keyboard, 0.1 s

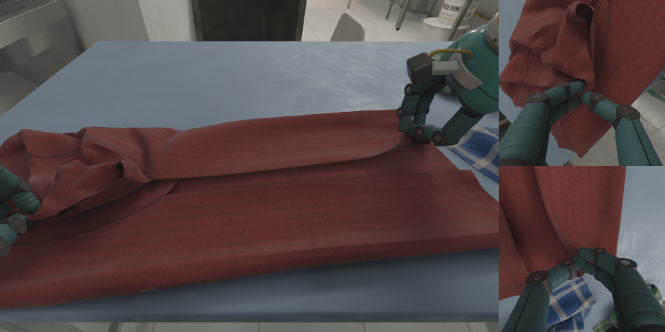R 241 210 293, -1 92 39, -10 -39 92, 0, tips 0 -4 142, 12 4 144, -12 6 145. L -221 198 131, 0 92 38, 54 32 -78, 0, tips 0 5 142, 12 -5 144, -12 -7 145. Base. Head 0 45. Camera 1048, 0 70 71, 100 0 0

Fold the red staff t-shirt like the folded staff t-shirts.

L> f1
